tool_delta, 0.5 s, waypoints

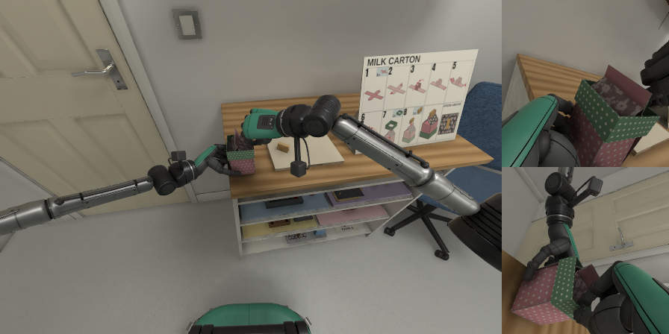R 8 336 399, -9 83 55, -98 -18 11, 0, tips 17 41 124, 19 51 126, 6 45 62, -10 43 56, -22 42 51. L -40 420 397, 91 40 5, -2 16 -99, 45, tips 15 -7 124, 15 -91 126, 7 -43 70, -10 -41 62, -21 -40 56. Base. Head -2 41. Camera 449, 0 74 67, 100 0 0

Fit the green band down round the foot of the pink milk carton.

R502499502504499498500t504511496i500489496m500499501r500500500l501499500 L500500500500500500499t500499500i500501500m500500501r500500500l500500500 B500500500 E499500
